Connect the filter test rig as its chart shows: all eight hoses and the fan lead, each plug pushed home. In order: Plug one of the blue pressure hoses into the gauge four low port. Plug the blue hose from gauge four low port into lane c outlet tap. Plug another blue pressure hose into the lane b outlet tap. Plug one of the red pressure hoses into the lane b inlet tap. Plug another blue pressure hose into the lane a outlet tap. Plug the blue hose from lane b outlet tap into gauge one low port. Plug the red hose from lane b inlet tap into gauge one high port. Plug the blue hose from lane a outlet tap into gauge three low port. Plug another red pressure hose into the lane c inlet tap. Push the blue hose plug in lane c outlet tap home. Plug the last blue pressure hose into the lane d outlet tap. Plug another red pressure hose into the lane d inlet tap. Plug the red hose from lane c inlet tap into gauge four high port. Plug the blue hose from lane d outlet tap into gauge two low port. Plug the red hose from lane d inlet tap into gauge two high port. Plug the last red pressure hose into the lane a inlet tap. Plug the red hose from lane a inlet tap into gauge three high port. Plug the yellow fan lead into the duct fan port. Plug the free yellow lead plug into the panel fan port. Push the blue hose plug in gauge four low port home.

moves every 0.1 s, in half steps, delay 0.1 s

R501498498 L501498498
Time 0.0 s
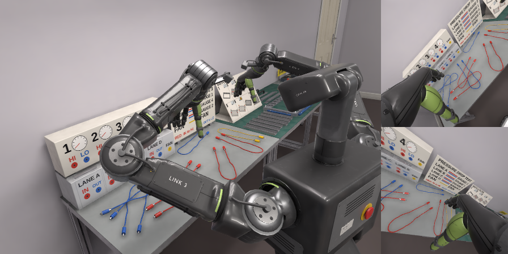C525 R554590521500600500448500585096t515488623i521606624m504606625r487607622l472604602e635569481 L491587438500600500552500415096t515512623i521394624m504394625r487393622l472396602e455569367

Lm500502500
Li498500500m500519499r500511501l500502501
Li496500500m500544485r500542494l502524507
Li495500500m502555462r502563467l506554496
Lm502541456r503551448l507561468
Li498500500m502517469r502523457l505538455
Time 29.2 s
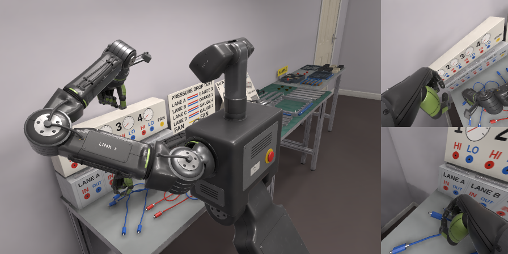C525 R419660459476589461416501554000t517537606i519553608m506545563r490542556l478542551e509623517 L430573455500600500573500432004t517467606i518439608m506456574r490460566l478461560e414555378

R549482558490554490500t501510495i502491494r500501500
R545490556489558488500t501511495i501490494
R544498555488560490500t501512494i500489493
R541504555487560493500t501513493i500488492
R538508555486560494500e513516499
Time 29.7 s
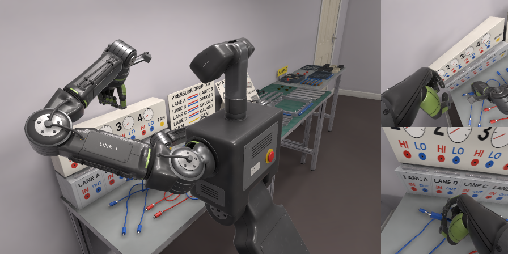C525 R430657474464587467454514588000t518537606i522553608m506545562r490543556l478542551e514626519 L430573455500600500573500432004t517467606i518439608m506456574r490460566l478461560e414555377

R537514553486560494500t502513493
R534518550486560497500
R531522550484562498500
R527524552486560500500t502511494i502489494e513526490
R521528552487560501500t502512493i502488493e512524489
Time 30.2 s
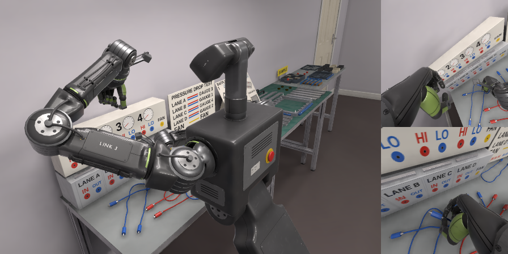C525 R438661489451585479509528596000t517538606i520553608m506545562r490543556l478542551e518633518 L430573455500600500573500432004t517467606i518439608m506456574r490460566l478461560e414555377

R517532553487560504500t502513493i502488492e512526486
R510536551489558505500e509526483
R500538552489554505500e503522483
R492536549491546505500
R486528538496530504500
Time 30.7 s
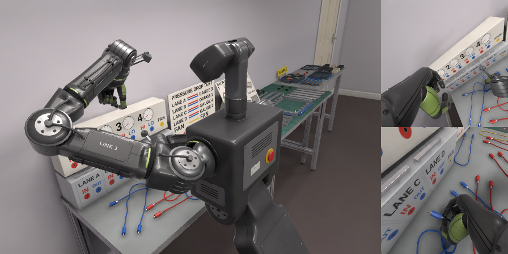C525 R440671505442581499554540574000t517538606i520553608m506545562r490543556l478542551e520639514 L430573455500600500573500432004t517467606i518439608m506456574r490460566l478461560e414555377

R485518525497514503500
R491506514499506501500t502511494i501489493
R498500504t501507496i500492495
Rt501506497i500494496
R503498500
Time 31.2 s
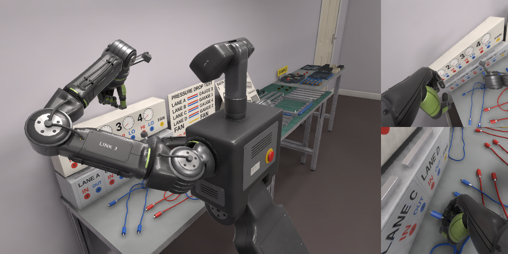C525 R437675510441580504561542567000t517537606i519553608m506545562r490543556l478542551e519639512 L430573455500600500573500432004t517467606i518439608m506456574r490460566l478461560e414555377

hold
hold
R500498506
R497498511
R494498514
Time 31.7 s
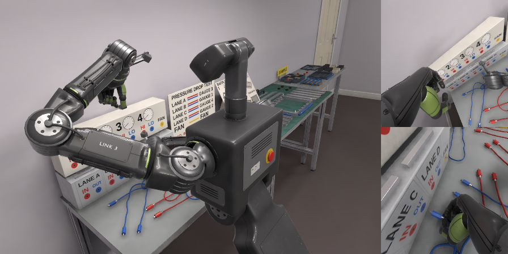C525 R436675510441580504561542567000t517537606i519553608m506545562r490543556l478542551e519639513 L430573455500600500573500432004t517467606i518439608m506456574r490460566l478461560e414555377

R493498513
R496498507
R498498504
R497498506
R496496507
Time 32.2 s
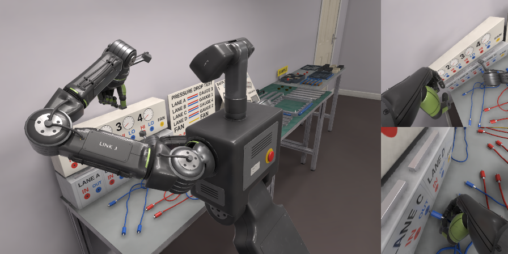C525 R434675513441580504561542567000t517537606i519553608m506545562r490543556l478542551e518638513 L430573455500600500573500432004t517467606i518439608m506456574r490460566l478461560e414555377

R500492506
R503488509501500501500t502507497i502493496
R504486510t502508496i502491495
R503484509t502510495i502490494
R500486508t502511494i501488492
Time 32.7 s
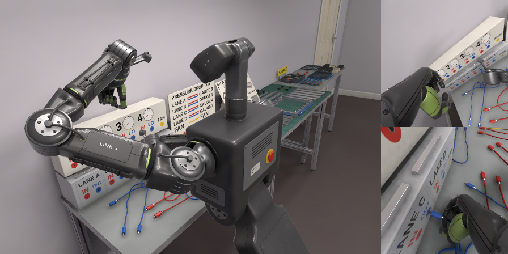C525 R435673514441580504561542567000t517537606i521554609m506545562r490543556l478542551e518638513 L430573455500600500573500432004t517467606i518439608m506456574r490460566l478461560e414555377

Rt502512493i501487491
Rt503513493i503486491
hold
hold
R501498501
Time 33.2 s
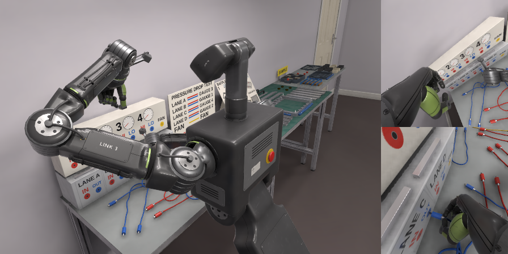C525 R434672514441580504561542568000t517538606i519554609m506545562r490543556l478542551e518637513 L430573455500600500573500432004t517467606i518439608m506456574r490460566l478461560e414555377

R504498499
R510498496
R513496493t502511494i503489492
Rt502508496i502492495e501496504
Rt501506497i501493496
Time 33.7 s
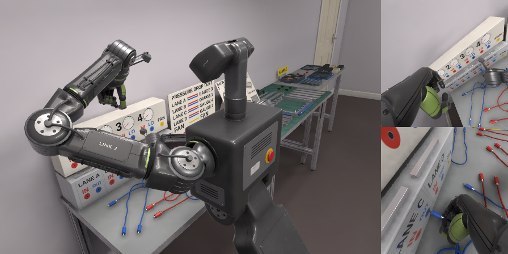C525 R436672513440580504561542567000t517537606i519553609m506545562r490543556l478542551e519638514 L430573455500600500573499432004t517467606i518439608m506456574r490460566l478461560e414555377

hold
hold
hold
R500500497
R497502494
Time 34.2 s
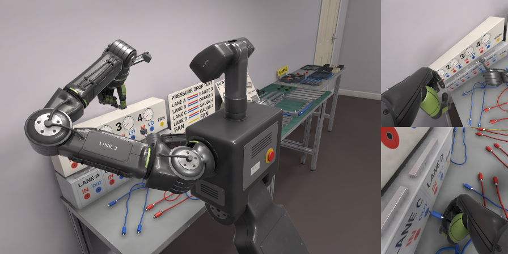C525 R436672513440580504561542567000t517537606i519553609m506545562r490543556l478542551e519637514 L430573455500600500573500432004t517467606i518439608m506456574r490460566l478461560e414555377

R494500500
R491498505
R493498507
R497498506
R498494510t502507496i502493495
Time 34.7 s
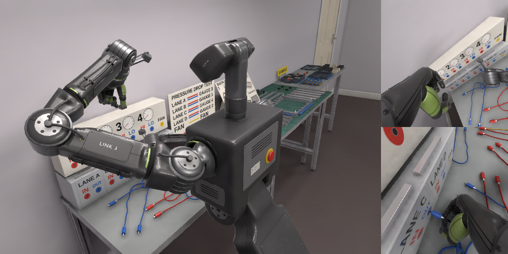C525 R434673513440580504561542567000t517537606i519553609m506545562r490543556l478542551e517637513 L430573455500600500573500432004t517467606i518439608m506456574r490460566l478461560e414555377

R501492513t502509496i502492495
R501492513t502510495i502490494
Rt502511495i501489493
Rt502512494i501487492
Rt503513493i502486491
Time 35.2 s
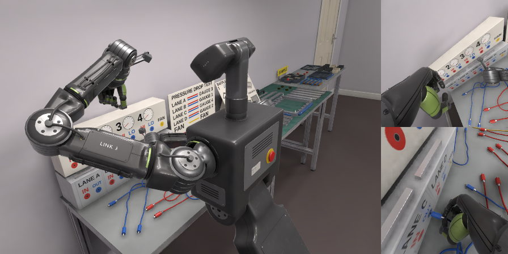C525 R434672515441580504561542568000t516537606i520554609m506545562r490543556l478542551e517637514 L430573455500600500573500432004t517467606i518439608m506456574r490460566l478461560e414555377

Rt503513493
hold
hold
hold
R497496506
R494496508
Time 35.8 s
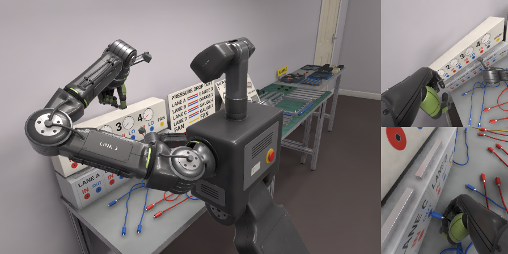C525 R434672515441580504561542568000t516538606i519554609m506545562r490543556l478542551e517637514 L430573455500600500573500432004t517467606i518439608m506456574r490460566l478461560e414555377

R490494512
R487494515
R485494517
R485494517
R487494515
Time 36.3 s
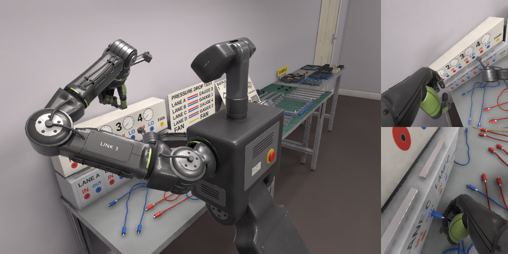C525 R432672515441581504561542567000t516538606i519554609m506545562r490543556l478542551e516636513 L430572454500600500573500432004t517467606i518439608m506456574r490460566l478461560e414555377

R487492515
R488492514
R495494510
R503496506
R507498502
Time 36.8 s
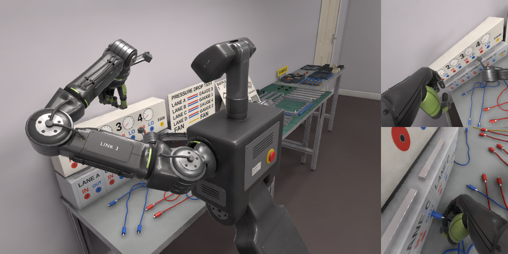C525 R433672515440580504561542567000t516538606i519554609m506545562r490543556l478542551e517636513 L430573455500600500573500432004t517467606i518439608m506456574r490460566l478461560e414555377

R511498497
hold
Rt503512494i503488492
Rt502513493i503487491
Rt502514492
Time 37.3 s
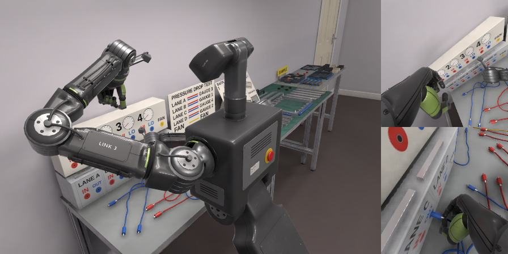C525 R433672515440580504561542568000t517537607i519553609m506545562r490543556l478542551e518637514 L430573455500600500573500432004t517467606i518439608m506456574r490460566l478461560e414555377

hold
hold
R503498500
hold
hold
hold
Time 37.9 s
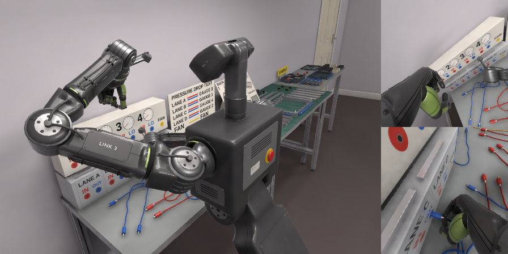C525 R433672515440580504561542568000t517537606i519553609m506545562r490543556l478542551e517637514 L430573455500600500573500432004t517467606i518439608m506456574r490460566l478461560e414555377

R503498500
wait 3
Rt502513493
Rt502507496i502494494m500499503r500499502l500499501
Rt501497500i500505498m500499504r500499504l501499503
Rt501490501i499513498m500498509r500498508l501498507
Rt500489502i498513499m500499508r500499505l501499505
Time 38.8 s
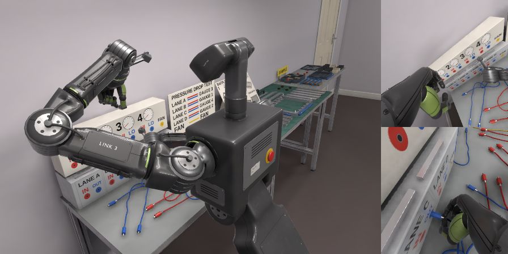C525 R433672515440580504561542568000t518536606i519556607m506544566r490542559l478541553e517637514 L430573455500600500573500432004t517467606i518439608m506456574r490460566l478461560e414555377

Rm500500506
Rt500497499i499503500m500501504r500500502l500500502
hold
R500498500t500501499m500500501r500500502l500500502
R497500503
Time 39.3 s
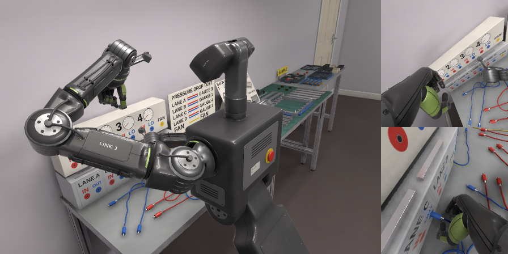C525 R433672515440580504561542567013t518527606i517567607m506544574r490541565l479539558e517637513 L430573455500600500573500432004t517467606i518439608m506456574r490460566l478461560e414555377

R494502506r500499501
R491502508
R490500510
R496498507
hold
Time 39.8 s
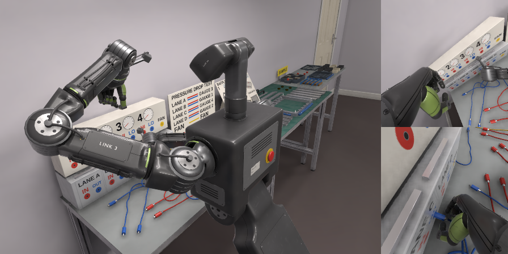C525 R430673517440580504561542568013t517528607i517567607m506543574r490540566l479540559e516636513 L430573455500600500573500432004t517467606i518439608m506456574r490460566l478461560e414555377

hold
Rt500504500i500496501
hold
R501498501t500504500i500495500
Rt500500499i501494500
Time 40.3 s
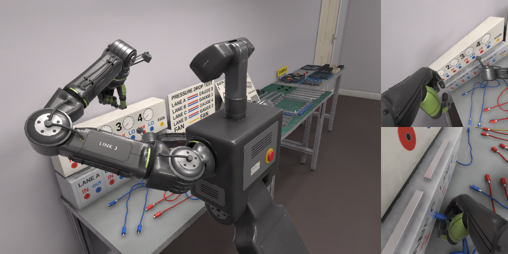C525 R430673517440580504561542568007t517531607i518563608m506543574r490540566l479540559e516636513 L430573455500600500573500432004t517467606i518439608m506456574r490460566l478461560e414555377

Rt500497500
Rt500497500i501495500
Ri500495500
Ri500495500
Rt500503499i500498498
Rt501510496i502492494m500500498r500501498l500500499
